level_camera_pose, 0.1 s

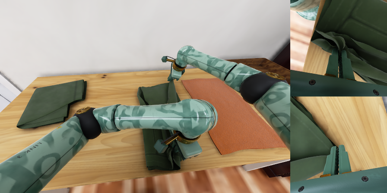R 158 402 550, -16 92 36, 16 -34 93, 4. L 115 409 133, 1 100 0, -26 0 97, 4. Base. Head -6 46. Camera 1236, 0 72 70, 100 0 0
R539600387484592536516466593004 L529602283501600500474500597004 B500500500 E500500

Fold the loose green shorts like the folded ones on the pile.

R535595387483591538517465592000 L526600283501600500467500594000
